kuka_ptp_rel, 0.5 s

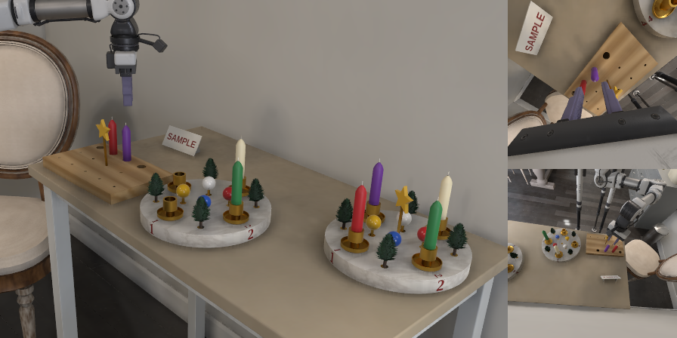R joints -57 101 80 107 77 95 -7, 710 15 185, 1 -1 -100, -70 -71 0, 34. Torso joints 611. Base. Camera -251 -1058 575, 76 54 -37, 59 -80 5

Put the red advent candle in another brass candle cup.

PTP_REL {A1 -6.02, A2 -3.63, A3 2.01, A4 0.98, A5 4.27, A6 -0.90, A7 5.84}
